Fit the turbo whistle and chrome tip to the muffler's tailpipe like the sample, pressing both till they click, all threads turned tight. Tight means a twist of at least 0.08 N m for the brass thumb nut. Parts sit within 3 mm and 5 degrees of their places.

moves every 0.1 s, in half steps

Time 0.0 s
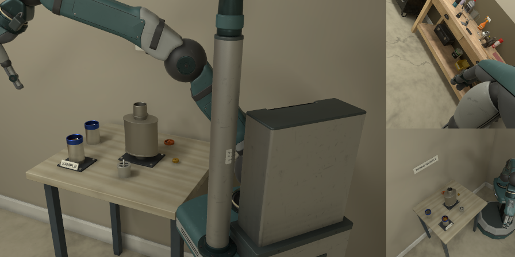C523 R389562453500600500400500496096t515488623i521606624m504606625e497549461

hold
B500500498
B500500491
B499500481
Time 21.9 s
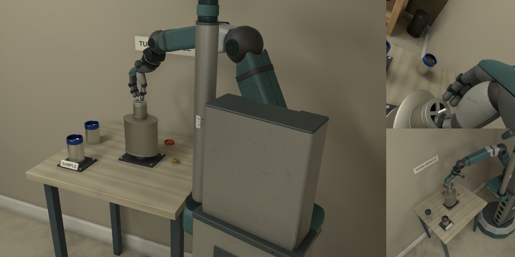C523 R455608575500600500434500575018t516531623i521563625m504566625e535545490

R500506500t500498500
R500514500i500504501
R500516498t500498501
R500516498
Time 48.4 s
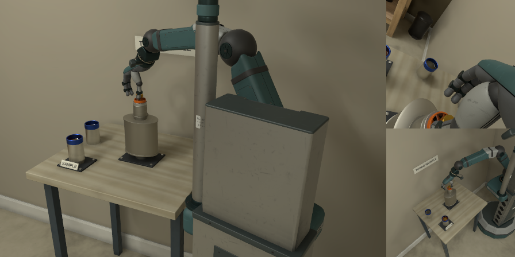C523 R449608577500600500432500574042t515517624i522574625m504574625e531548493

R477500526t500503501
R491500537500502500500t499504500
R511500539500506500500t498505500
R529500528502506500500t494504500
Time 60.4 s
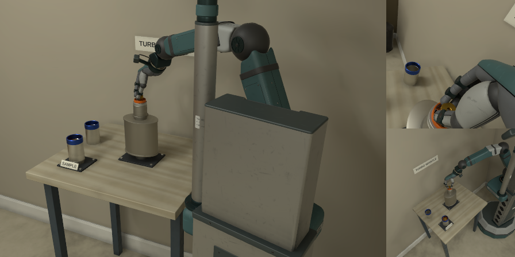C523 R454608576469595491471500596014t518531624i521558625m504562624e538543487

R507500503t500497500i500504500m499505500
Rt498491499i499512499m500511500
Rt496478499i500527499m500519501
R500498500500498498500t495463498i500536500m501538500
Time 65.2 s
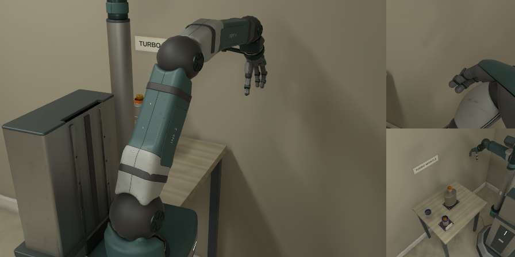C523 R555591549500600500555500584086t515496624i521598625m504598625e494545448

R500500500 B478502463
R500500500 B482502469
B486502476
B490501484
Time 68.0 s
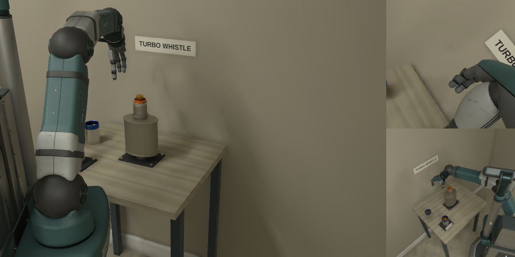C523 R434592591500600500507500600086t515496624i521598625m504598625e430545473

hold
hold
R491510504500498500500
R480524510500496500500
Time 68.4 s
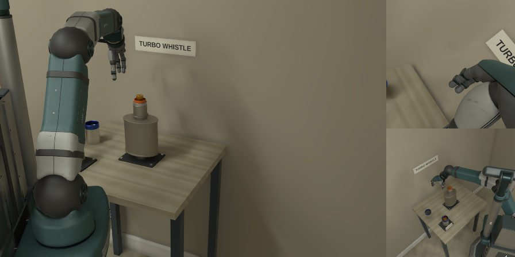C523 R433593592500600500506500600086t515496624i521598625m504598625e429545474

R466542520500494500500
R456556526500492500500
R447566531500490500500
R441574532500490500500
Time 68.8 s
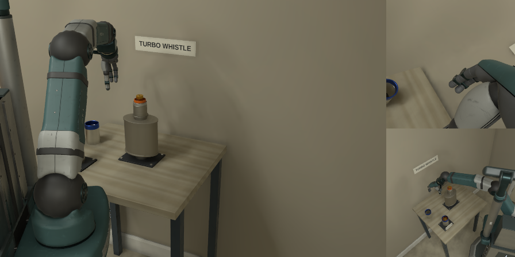C523 R424605597500600500500500600086t515496624i521598625m504598625e427548479

R439576533502490500500
R439578533502490500500
R439578531500490500500
R439578531500490500500
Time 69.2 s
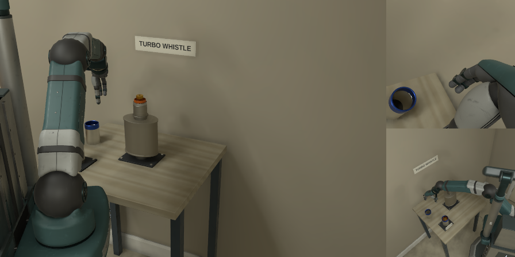C523 R411622604500600500493500600086t515496624i521598625m504598625e423554487

R441578532502492500500
R445580530502492500500
R455574524500494500500
R464562518500496500500
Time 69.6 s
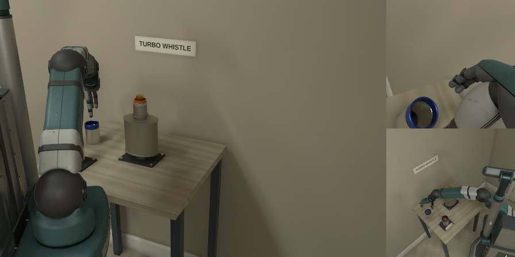C523 R401638610500600500488500599086t515496624i521598625m504598625e419563496

R478544510
R489530506502498500500
R496516501
R498506500
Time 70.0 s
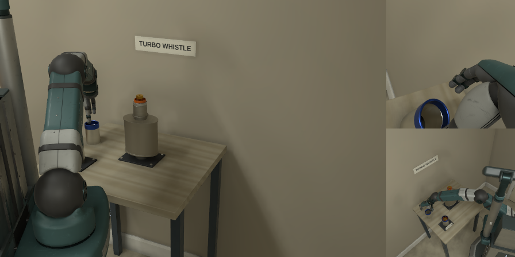C523 R399643611500600501486500599086t515496624i521598625m504598625e418566499

hold
hold
R500514498t500505500i500494500m500495500
R500528498
R500538498t500505500i500495500m500495500
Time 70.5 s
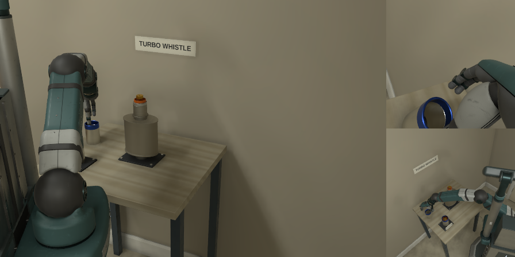C523 R399646611500600501486499599079t515500624i521593625m504594625e418567499

R500536500t500505500i500495500m500495500
R500530500t500505500i500494500m500495500
R500520500t500505500m500495500
Rt500505500i500495500m500495500
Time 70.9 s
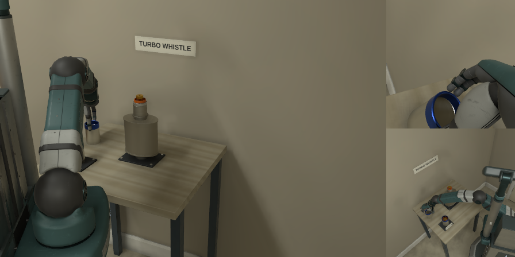C523 R399652611500600501486499599068t515505624i521587625m505589625e418569501

R500502498t500505500i500494500m500495500
Rt500501500m500495500
Rt500499500i500495500m500495500
Ri500495500m500495500
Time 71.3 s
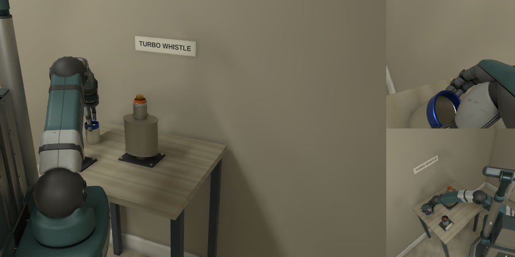C523 R399653611500600501486499599060t515507624i521581625m505583625e418569501

Ri500495500m500495500
Ri500495500m500495500
Ri500501500m499495500
Ri500501500m499495500
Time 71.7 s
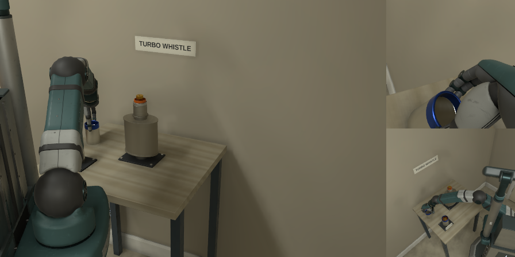C523 R399653611500600501486499599057t515506624i521577625m504577626e418569501

Rt500504500i500498500m500499500
Rt500511500i500493499m500498499
Rt500517499i500490498m501496498
Rt500518499i500490498m500495498
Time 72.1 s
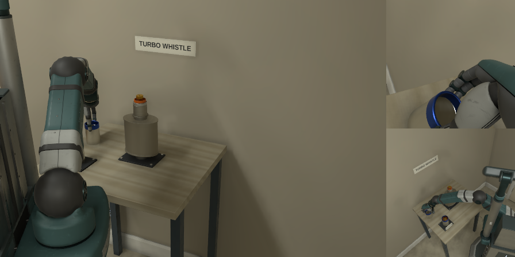C523 R399653611500600501486499599054t515508624i521576625m504577625e418569501

Rt501518499i499490499m500493499
R500496500i499489499
R502482500
R504464499m501493498
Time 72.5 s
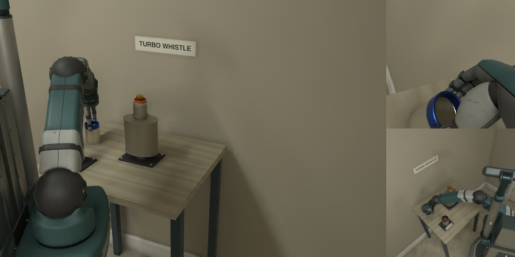C523 R399652611500600500486500599053t515508625i521576626m504577626e418569500

R514438490500502500500
R526420482500504500500
R537408476500506500500
R544404472500508500500
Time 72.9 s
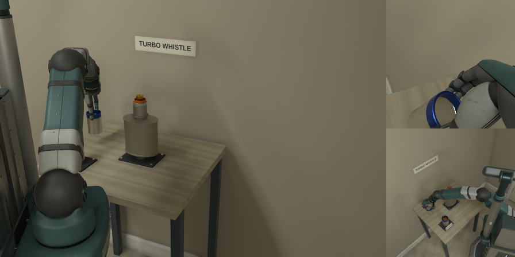C523 R404637608500600501489499599053t515508625i521575626m504576625e420561494

R551402469500508500500
R553402467498508500500
R555404466498508500500
R555406466500508500500
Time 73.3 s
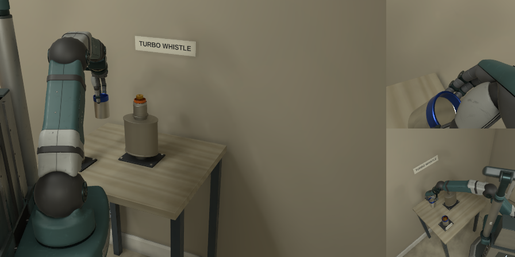C523 R414617601500600500495500600053t515508625i521575626m504576625e424552485

R558408462500510500500
R560410462500510500500
R564414461498510500500
R567416460498512500500
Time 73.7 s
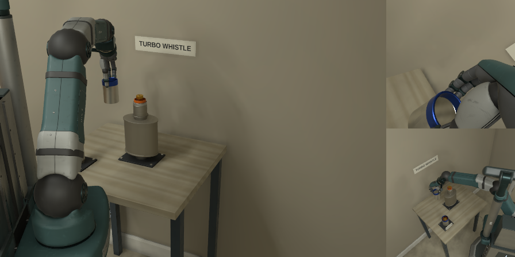C523 R426598594500600501502499600053t515508625i521575626m504576625e428546476

R569418458500512500500
R569420456500512500500
R574424455500514500500
R576432455500514500500
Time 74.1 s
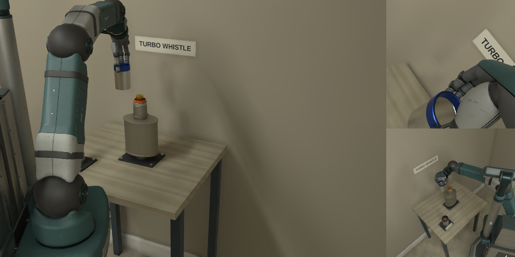C523 R440582585500600501512499599053t515508625i521575626m504576625e431542468

R571448456498514500500
R562464461498512500500t500517499
R546486472500510500500
R530504483
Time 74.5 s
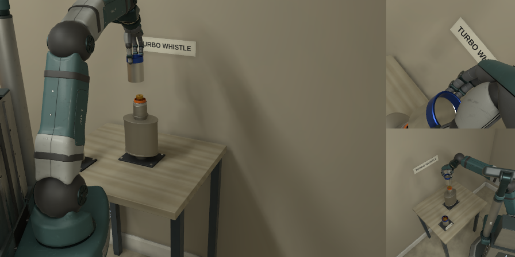C523 R453574577500600501521499598053t515508625i521575626m504576625e433540462

R516508493
R507502497
R502498498500500500500
hold
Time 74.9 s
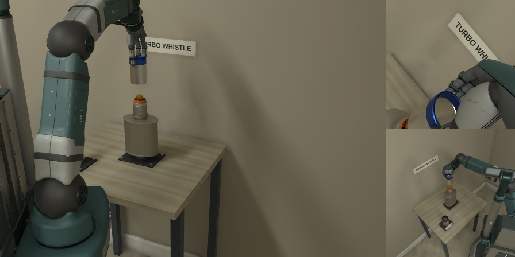C523 R455575576500600501522499598053t515508625i521575626m504576625e433540461

hold
R499500504
R499502506
R499518506
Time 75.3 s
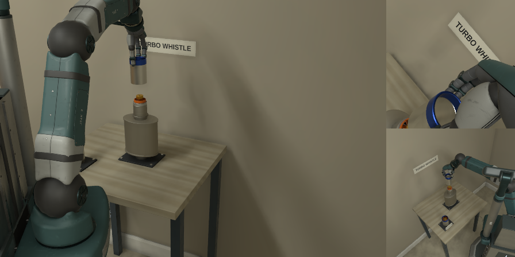C523 R455576577500600501522499598053t515508625i521575626m504576625e433540462

R500534502
R500544500
R500546498
R500542498
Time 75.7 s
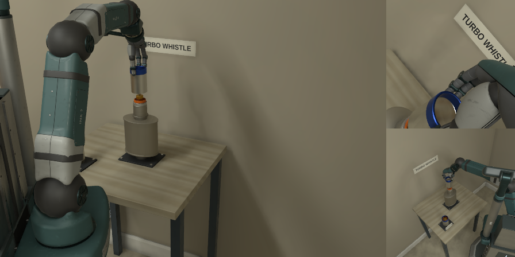C523 R454586577500600501522499598053t515508625i521575626m504576625e433540461

R500536498
R500532500
R500528500
R500524500
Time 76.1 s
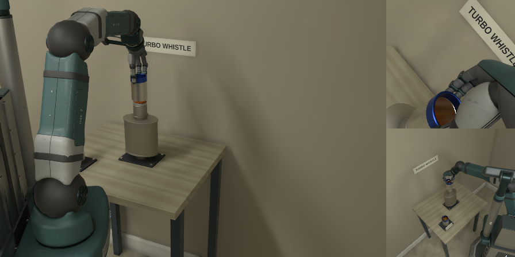C523 R454592577500600501522499598053t515508625i521575626m504576625e433540461

R500518498
R500516500
R500514500
hold
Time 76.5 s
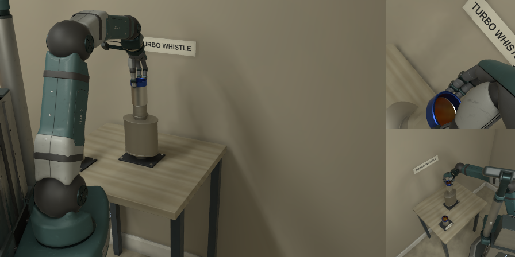C523 R454596577500600501522499598053t515508625i521575626m504576625e433540461

hold
R500498498
hold
R500500500t500523497i499487497m501493498
R500508500t501538492i499477494m501487497
R500516500t503550485i499469490m501483495
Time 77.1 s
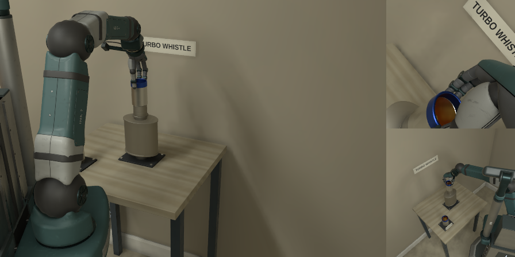C523 R454597577500600501522499598052t515509624i521575625m504576625e433540461

R500520498t504550485
R500520498t505551484i498467489m501480494
R500522500i498467488
R500522500
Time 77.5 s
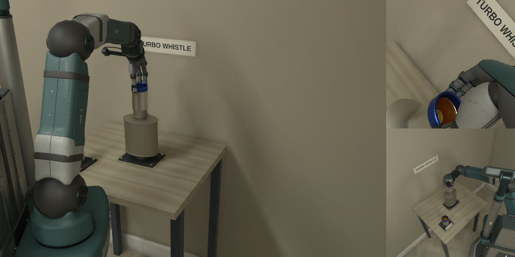C523 R454601577500600501522499598051t514510625i521574625m505577626e433540461

R500528500
R502532502
R500532500t507551483
R500540500
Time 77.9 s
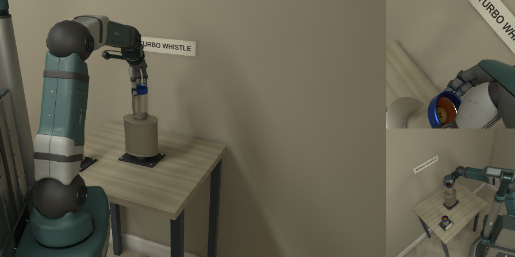C523 R455603577500600502522498598050t514510625i524573625m505576625e433540462

R500546500
R500548500
R498536498
R500536498
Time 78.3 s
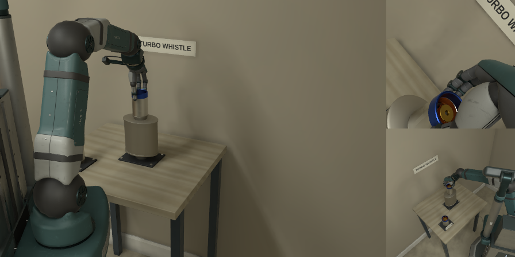C523 R454607577500600502522498598049t515509624i524572625m505576625e433540462

R502536500
hold
hold
hold
R500522500
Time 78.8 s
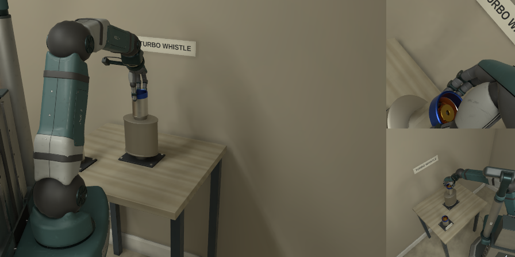C523 R454608577501600502522498598049t516509624i524572625m505575625e433540462

R500510500
R502504500
R502498498
R502494498
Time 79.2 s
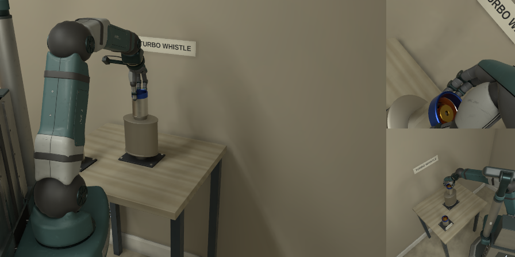C523 R454607577500600501522499598049t516509624i524572625m505576625e433540462

R500492498
R500492498
hold
R500492498
hold
R500494498t503540491i497477493m499485496
R500496498t501514499i499492499m500495499
R500500498t500499500i500501500m500501500
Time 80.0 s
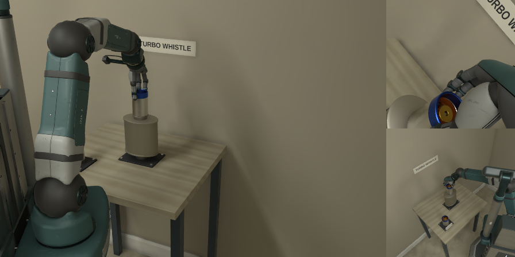C523 R454607577500600501521499598051t515508624i524573625m504576625e433540462

Rt500497500i500503500m501503500
Rt500496500i500505500m501505500
Rt500489499i499518500m500517500
Rt500483499i498526500m500526499
